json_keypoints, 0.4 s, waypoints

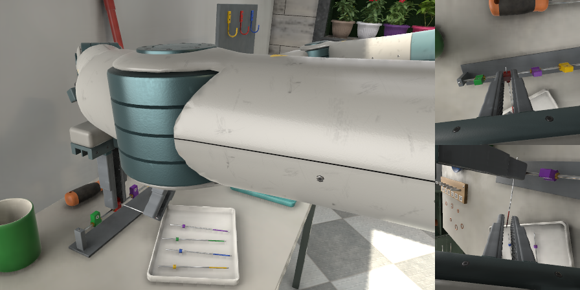R 652 -59 54, 13 70 -71, -8 -70 -71, 13. L 739 -65 58, -1 0 -100, -15 -99 0, 14. Camera 401 396 426, 26 -87 -41, -95 -30 5
{"right": {"points": [636.2, -142.2, 138.5, 652.9, -47.1, 65.3, 650.2, -70.2, 42.1]}, "left": {"points": [740.0, -65.0, 177.7, 736.9, -82.0, 57.8, 741.9, -48.5, 57.7]}}

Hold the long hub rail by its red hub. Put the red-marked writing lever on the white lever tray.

{"right": {"points": [632.2, -141.9, 138.5, 646.4, -51.0, 60.8, 644.7, -65.3, 46.5]}, "left": {"points": [740.1, -64.8, 177.6, 737.9, -75.3, 57.6, 740.9, -55.1, 57.6]}}
